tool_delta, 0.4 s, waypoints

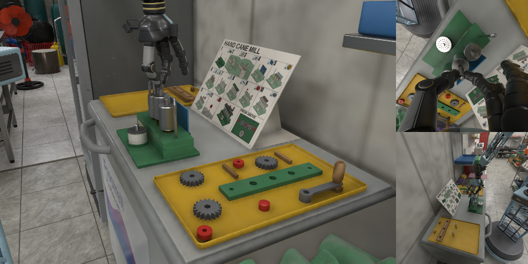R -110 222 918, 3 100 7, 43 -7 90, 5, tips 0 -16 175, 30 95 177, 0 12 178, -30 96 176. Base. Camera 1286, 0 39 92, 100 0 0

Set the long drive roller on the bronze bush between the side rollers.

R499499509500500500495t500524488i500501499m500464479 B500500500
